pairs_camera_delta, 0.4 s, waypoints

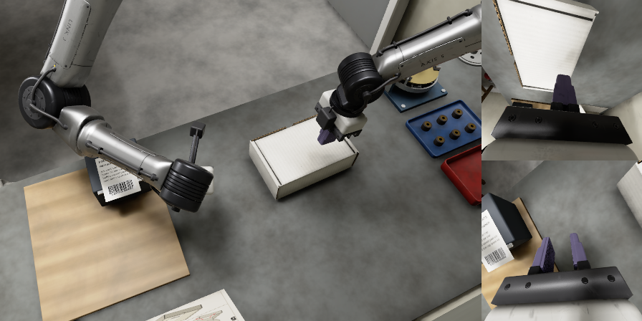R -107 36 861, -9 -4 100, 100 -1 9, 30. L 191 -51 888, -18 57 80, 44 77 -46, 0. Base. Camera 866, 2 -52 -85

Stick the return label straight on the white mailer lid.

R: position x=-36 y=+25 z=-21 rotation rx=+5.7 ry=-7.8 rz=+23.8 | L: position x=+0 y=+0 z=+0 rotation rx=+0.0 ry=+0.0 rz=-0.1 grip=+1 | base forward=+0 left=+0 turn_left=+0.0
